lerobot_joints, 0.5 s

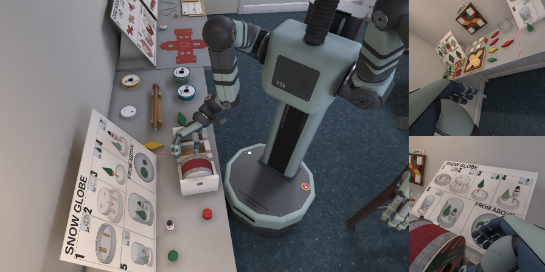R joints 127 -6 20 135 63 65 98, 502 -158 86, 58 38 -71, 76 -57 32, 47, tips 12 10 104, 18 69 106, 4 69 105, -10 69 102. L joints 162 -11 -63 115 -59 -23 -12, 420 374 290, 0 0 -100, -100 0 0, 81, tips 13 10 103, 18 -89 104, 3 -89 105, -11 -90 102. Torso joints 651. Base. Camera 881 226 839, -49 -40 -77, -63 78 0
{"right_j1.pos": 127.3, "right_j2.pos": -6.0, "right_j3.pos": 20.0, "right_j4.pos": 135.1, "right_j5.pos": 62.5, "right_j6.pos": 64.9, "right_j7.pos": 98.0, "right_grip.pos": 58, "right_thumb_x.pos": 12.4, "right_thumb_y.pos": 9.7, "right_thumb_z.pos": 104.2, "right_index_x.pos": 18.2, "right_index_y.pos": 69.2, "right_index_z.pos": 105.5, "right_middle_x.pos": 3.8, "right_middle_y.pos": 68.9, "right_middle_z.pos": 105.1, "right_ring_x.pos": -10.5, "right_ring_y.pos": 68.8, "right_ring_z.pos": 102.4, "left_j1.pos": 161.9, "left_j2.pos": -11.3, "left_j3.pos": -63.1, "left_j4.pos": 114.6, "left_j5.pos": -58.5, "left_j6.pos": -23.4, "left_j7.pos": -11.7, "left_grip.pos": 100, "left_thumb_x.pos": 12.6, "left_thumb_y.pos": 10.3, "left_thumb_z.pos": 103.3, "left_index_x.pos": 17.8, "left_index_y.pos": -89.0, "left_index_z.pos": 104.3, "left_middle_x.pos": 3.4, "left_middle_y.pos": -89.5, "left_middle_z.pos": 105.3, "left_ring_x.pos": -10.6, "left_ring_y.pos": -90.1, "left_ring_z.pos": 102.1, "t1.pos": 651.4, "forward.pos": 0.0, "left.pos": 0.0, "turn_left.pos": 0.0}

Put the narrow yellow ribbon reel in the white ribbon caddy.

{"right_j1.pos": 148.4, "right_j2.pos": 10.6, "right_j3.pos": 8.4, "right_j4.pos": 138.6, "right_j5.pos": 11.2, "right_j6.pos": 50.6, "right_j7.pos": 31.9, "right_grip.pos": 58, "right_thumb_x.pos": 12.5, "right_thumb_y.pos": 9.8, "right_thumb_z.pos": 104.2, "right_index_x.pos": 18.2, "right_index_y.pos": 69.5, "right_index_z.pos": 105.5, "right_middle_x.pos": 3.8, "right_middle_y.pos": 69.0, "right_middle_z.pos": 105.0, "right_ring_x.pos": -10.4, "right_ring_y.pos": 68.7, "right_ring_z.pos": 102.4, "left_j1.pos": 161.7, "left_j2.pos": -11.2, "left_j3.pos": -63.1, "left_j4.pos": 114.7, "left_j5.pos": -58.4, "left_j6.pos": -23.2, "left_j7.pos": -11.8, "left_grip.pos": 100, "left_thumb_x.pos": 12.6, "left_thumb_y.pos": 10.3, "left_thumb_z.pos": 103.3, "left_index_x.pos": 17.8, "left_index_y.pos": -89.0, "left_index_z.pos": 104.3, "left_middle_x.pos": 3.3, "left_middle_y.pos": -89.5, "left_middle_z.pos": 105.3, "left_ring_x.pos": -10.6, "left_ring_y.pos": -90.1, "left_ring_z.pos": 102.1, "t1.pos": 652.7, "forward.pos": -0.2, "left.pos": -0.1, "turn_left.pos": 0.0}
